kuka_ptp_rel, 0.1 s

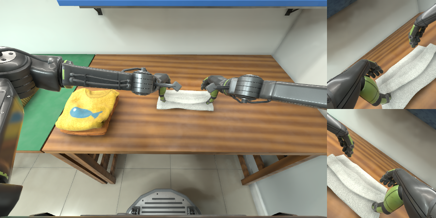R joints 93 57 -109 113 -142 44 -102, 536 -192 39, 18 16 -97, 97 12 20, 60, tips 15 9 125, 21 84 125, 4 84 125, -13 85 122, -28 87 109. L joints 95 24 -111 101 38 -50 92, 548 -11 38, 16 -18 -97, -95 24 -20, 61, tips 15 -9 124, 21 -85 126, 4 -85 125, -12 -84 122, -28 -87 109. Torso joints 306. Base. Head 0 52. Camera 98 -1 488, 62 0 -78, 0 -100 0

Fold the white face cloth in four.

R: PTP_REL {A1 -0.89, A2 -0.34, A3 0.60, A4 -0.85, A5 -2.13, A6 -0.68, A7 1.01}
R: GRIP(60.4)
L: PTP_REL {A1 -0.78, A2 -0.26, A3 0.41, A4 -0.80, A5 -2.17, A6 0.22, A7 0.68}
L: GRIP(60.8)
